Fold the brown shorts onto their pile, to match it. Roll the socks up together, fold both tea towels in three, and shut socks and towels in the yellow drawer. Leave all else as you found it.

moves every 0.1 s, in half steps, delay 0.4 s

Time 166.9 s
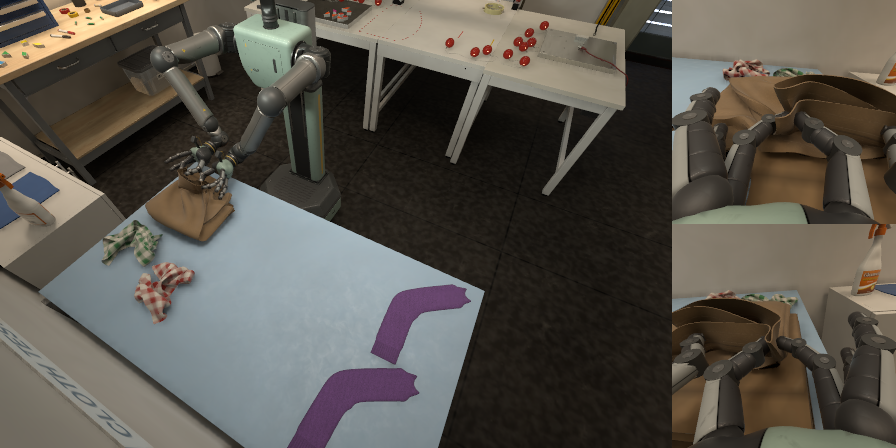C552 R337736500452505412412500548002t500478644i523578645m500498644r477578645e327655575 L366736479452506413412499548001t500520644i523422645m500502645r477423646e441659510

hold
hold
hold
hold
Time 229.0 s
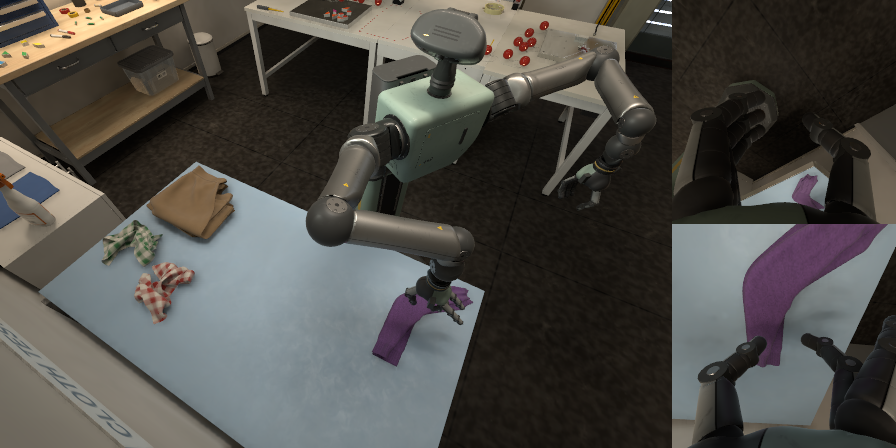C552 R565720346500600500595500467040t500470645i523603629m500528647r477603629e496624349 L706706437500600500528500404044t500531645i523470646m500470647r477470647e707623508

R498500499
hold
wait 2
Rt500498501i500498501m500502500r500499501
Rt500487504i500492506m500513503r500492506
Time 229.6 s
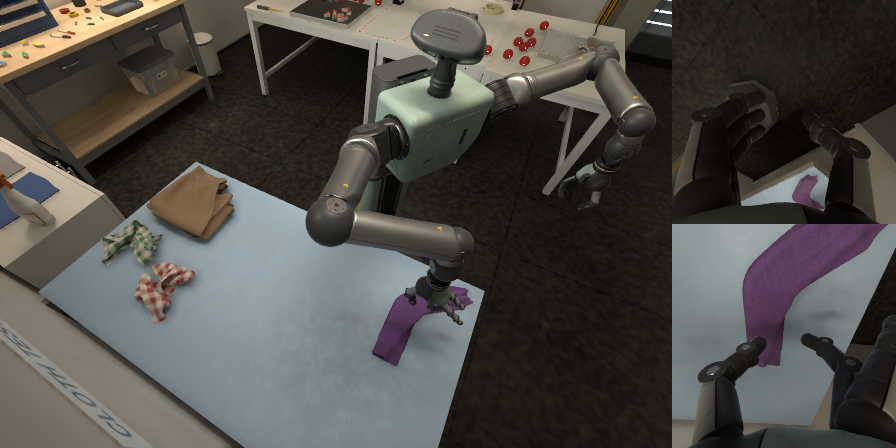C552 R565720346500600500595500467040t500470645i523603629m500528647r477603629e496624349 L706706436500600500528500404044t500531645i523470646m500470647r477470647e707622508

Rt500474504i500482512m500530503r500483512
Rt500463501i500476515m500536501r500476515
Rt500466498i500479512m500533497r500479512
Rm500521496r500486507
Rt500487497
Rt500492497
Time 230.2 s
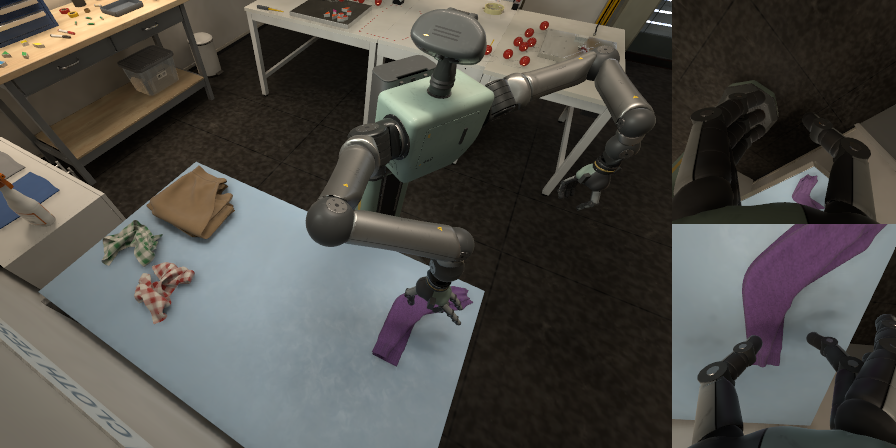C552 R565720346500600500595500467074t500455649i523591637m500547650r477592637e496624349 L706706436500600500528500404044t500531645i523470646m500470647r477470647e707622508

Rt500496498
R506500506500496500500t500501499i500496500m500497500r500496500
R518502516500492500500t500505499i500492500m500493500r500493500e529492494
R537506524500488500500t500509500i500490500m500490500r500490500
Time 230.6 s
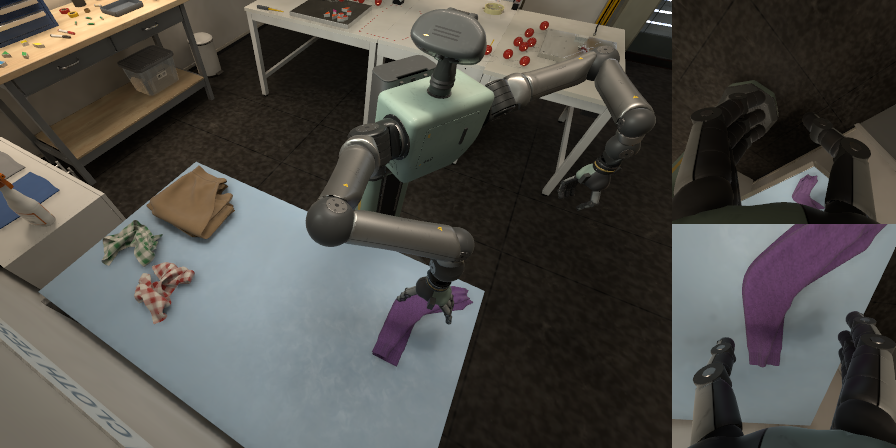C552 R565720346500600500595500467126t500427646i523575646m500574647r477575647e496624349 L706706436500600500528500404044t500531645i523470646m500470647r477470647e707622508

R550510533500482500500t500510500i500490500m500489500r500490500 L499498502
R560514536500480500500t500510500i500490500m500489500r500489500
R563514535500478500500t500508500i500489500m500489500r500489500
R563516535500478500500t500506500i500489500m500489500r500489500
